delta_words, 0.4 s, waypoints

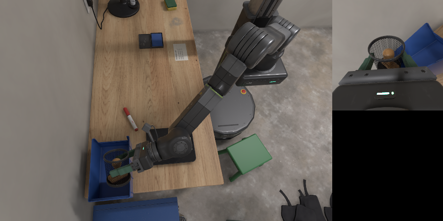R -133 679 108, -92 26 -29, 0 74 67, 77. Camera 902, 4 91 42, 100 -5 0

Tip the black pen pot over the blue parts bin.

R left 4 down 5 near 5 tipaway 0 close 9
